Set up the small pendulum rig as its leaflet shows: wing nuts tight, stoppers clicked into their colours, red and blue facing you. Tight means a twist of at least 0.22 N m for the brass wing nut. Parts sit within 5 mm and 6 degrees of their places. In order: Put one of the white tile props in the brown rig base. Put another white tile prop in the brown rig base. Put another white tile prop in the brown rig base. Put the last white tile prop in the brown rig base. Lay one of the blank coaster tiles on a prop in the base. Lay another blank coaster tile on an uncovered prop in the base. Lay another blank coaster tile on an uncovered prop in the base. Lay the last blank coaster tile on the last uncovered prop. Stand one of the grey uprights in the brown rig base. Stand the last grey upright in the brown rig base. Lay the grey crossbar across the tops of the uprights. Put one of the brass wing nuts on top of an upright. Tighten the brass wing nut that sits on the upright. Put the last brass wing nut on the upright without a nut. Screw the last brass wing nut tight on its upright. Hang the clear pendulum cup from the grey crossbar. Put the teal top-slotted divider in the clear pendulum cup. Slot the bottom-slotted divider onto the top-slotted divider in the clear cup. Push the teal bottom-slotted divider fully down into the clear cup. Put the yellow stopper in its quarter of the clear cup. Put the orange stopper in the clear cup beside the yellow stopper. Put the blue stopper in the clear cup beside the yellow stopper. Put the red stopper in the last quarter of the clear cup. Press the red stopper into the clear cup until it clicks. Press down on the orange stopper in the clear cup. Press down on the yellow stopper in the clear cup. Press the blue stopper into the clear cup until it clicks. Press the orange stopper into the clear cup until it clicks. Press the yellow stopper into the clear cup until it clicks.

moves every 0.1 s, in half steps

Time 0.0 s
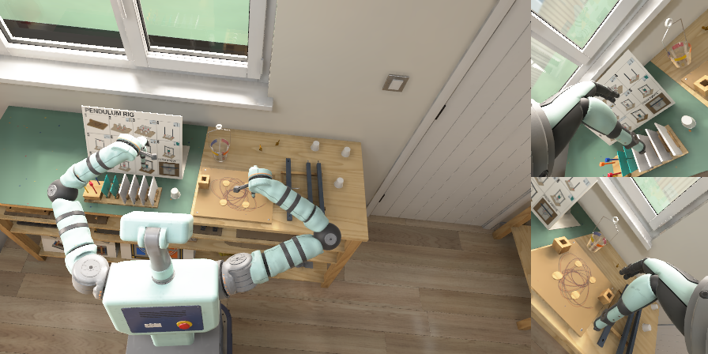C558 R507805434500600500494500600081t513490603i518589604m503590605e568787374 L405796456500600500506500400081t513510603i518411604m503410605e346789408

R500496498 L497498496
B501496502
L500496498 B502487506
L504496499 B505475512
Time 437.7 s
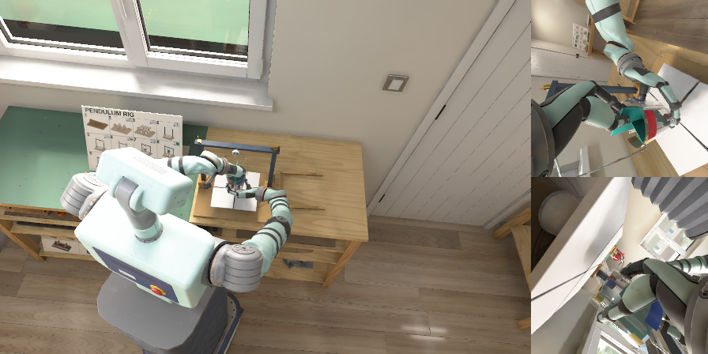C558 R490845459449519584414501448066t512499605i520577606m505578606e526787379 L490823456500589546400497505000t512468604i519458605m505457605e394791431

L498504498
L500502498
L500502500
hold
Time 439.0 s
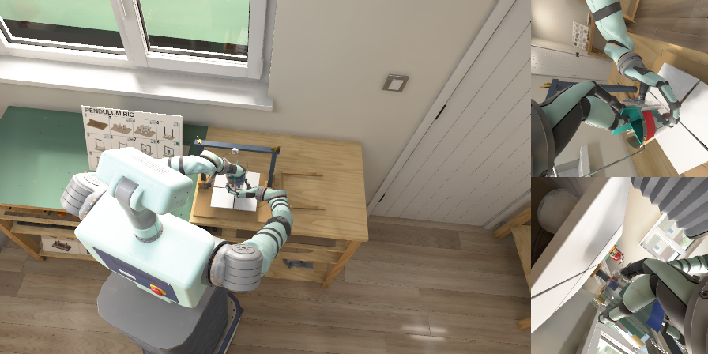C558 R490844459449519584414501448066t510499605i520577606m505578606e527787379 L489822456499589546400497504000t512468604i520458605m505457605e395791431

hold
hold
hold
Rt502510501i500494500m500493499
hold
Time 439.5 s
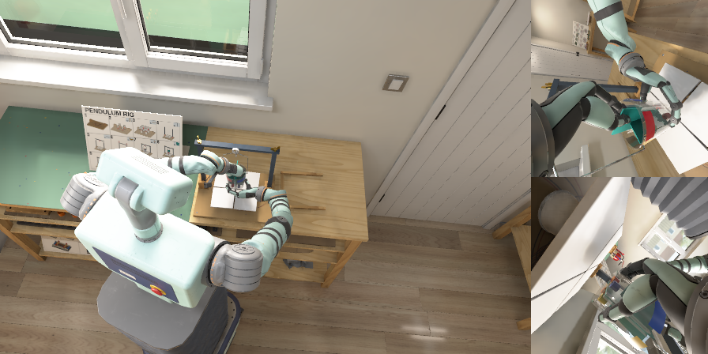C558 R490844459449519584414501448065t511499605i520576606m505577606e527787379 L490822456499589546400497504000t512468604i520458605m505457605e395791431

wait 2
Rt503515501i500494500m500492499 Lt501483492i499505497m500505498
Rt504526500i499489501m500488499 Lt502475487i498510495m499509496
Rt504529499i499487500m500486498 Lt503472485i497511494m499511494
Rt503529498i499485500m500484498 Lt503471485i496512495m499512494
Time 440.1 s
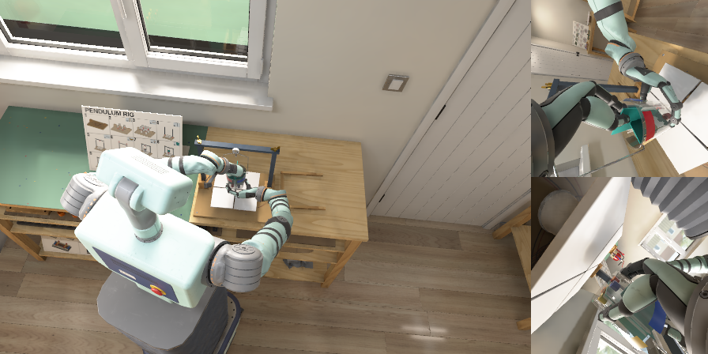C558 R490844459449519584414501448063t511501605i519576606m505577605e527787379 L490822456499589546400497503000t512467604i522459605m504457605e395791431

hold
L497496496502498502500i496513494
R498500498502500500500
R498502498504498501500 L499498494504498501500
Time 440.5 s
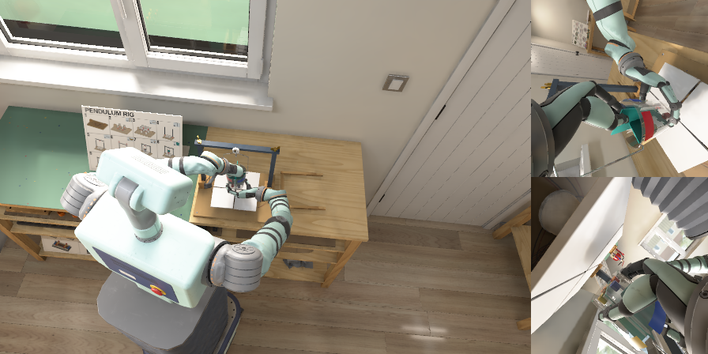C558 R490845459449518584414501448063t512501605i519576606m505577605e526787380 L490822455498588547400497503000t510466604i516458605m503457606e395791431

R497502496506498501500 L499500494506498501500i500515493m501513493
L499500494507498503500
R497496496502500502500 L501500494507496503500
L501498494
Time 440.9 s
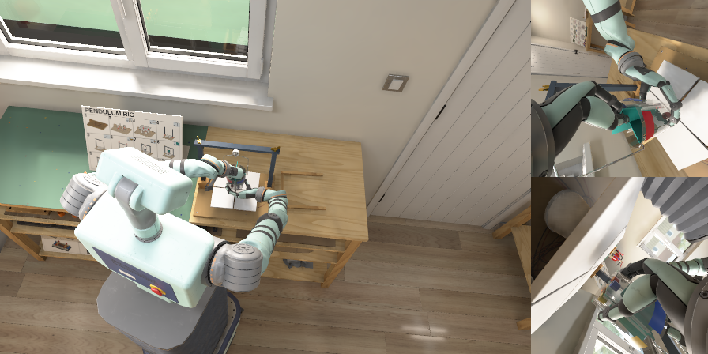C558 R490845459448515584415501447063t512501605i520576606m505577605e519788382 L490823455496586551400495501000t511466604i519458605m505457606e396792430

Li497513494
hold
hold
L498494498i494511495
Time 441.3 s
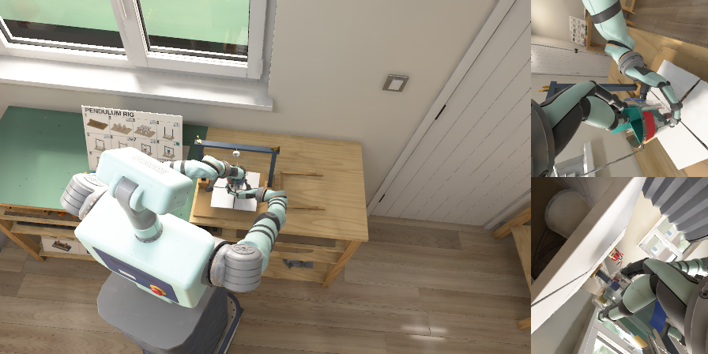C558 R490845459448515584415501447063t512501605i520576606m505577605e518788383 L490823455496586551400495500000t512467604i523459605m505457605e396793429

Re508500497 L498492498
L497490496
L499488496
L500488498i495513494
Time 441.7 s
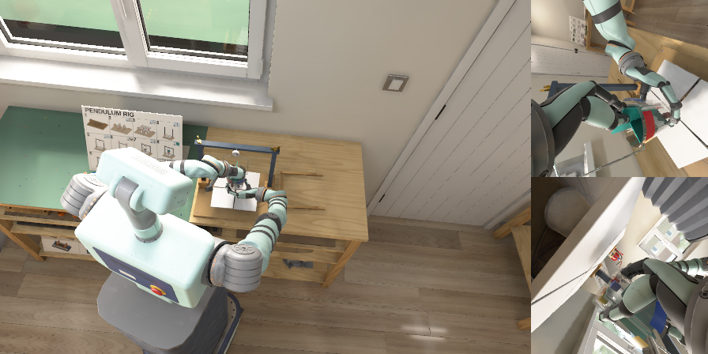C558 R490845459448514584415501447063t510501605i519576606m505577605e519788382 L490822455496586551400495500000t512466604i521458606m505457606e396792430

L500486498
hold
hold
hold
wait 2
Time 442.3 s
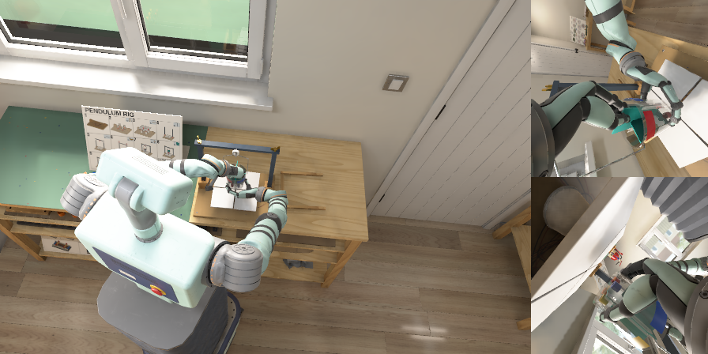C558 R490845459448514584415501447063t509501605i519575606m504577605e519788382 L490822455496586551400495500000t513467604i522458605m505457606e396792430

Rt506528499 L499498496
L499502496t502478489i495510495m499510494
L499500496t500492497i498503499m500503498
Lt500501500i500499500m500499500
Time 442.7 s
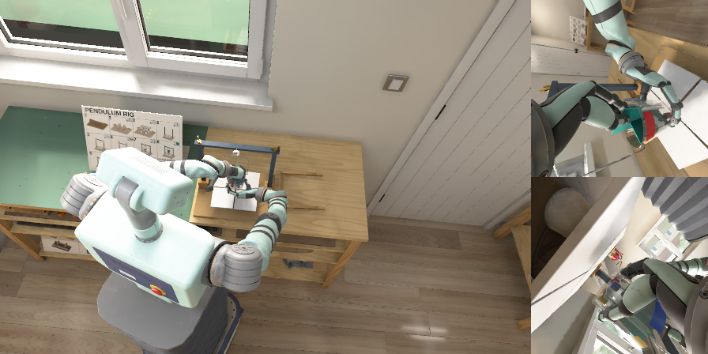C558 R490845459448515584415501447063t511501605i520575606m505577605e519788382 L490823455496586551400495500000t512468604i523458606m505456606e396793430

L497496496t500501500i499498501
Lt500501500m500498500
Lt500502500i500498501m500498500
Lt500505500i500495500m500494500
